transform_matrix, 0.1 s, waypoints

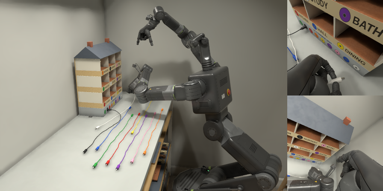R 497 82 448, 0 0 -100, 100 0 0, 72, tips 15 -12 123, 15 106 124, 6 44 74, -10 40 66, -21 39 60. L 654 45 68, 49 -30 -82, -10 -95 29, 0, tips 18 -36 106, 18 -56 108, 7 -46 62, -10 -43 55, -22 -42 50. Base. Camera -464 1467 602, 55 -78 -30, -82 -57 -1
right matrix: 0.000 1.000 -0.001 0.497 1.000 0.000 -0.002 0.082 -0.002 -0.001 -1.000 0.448; gripper: 0.072; thumb: 0.015 -0.012 0.123; index: 0.015 0.106 0.124; middle: 0.006 0.044 0.074; ring: -0.010 0.040 0.066; little: -0.021 0.039 0.060
left matrix: 0.865 -0.102 0.492 0.654 0.061 -0.951 -0.303 0.045 0.499 0.292 -0.816 0.068; gripper: 0.000; thumb: 0.018 -0.036 0.106; index: 0.018 -0.056 0.108; middle: 0.007 -0.046 0.062; ring: -0.010 -0.043 0.055; little: -0.022 -0.042 0.050
base: 0.000 0.000 0.000

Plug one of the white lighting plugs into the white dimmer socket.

right matrix: 0.000 1.000 -0.001 0.498 1.000 0.000 -0.001 0.082 -0.001 -0.001 -1.000 0.447; index: 0.016 0.106 0.124; middle: 0.006 0.044 0.075
left matrix: 0.823 0.141 0.550 0.668 0.320 -0.916 -0.244 0.039 0.469 0.376 -0.799 0.063; thumb: 0.020 -0.052 0.096; index: 0.022 -0.040 0.097; ring: -0.011 -0.042 0.055; little: -0.021 -0.041 0.051
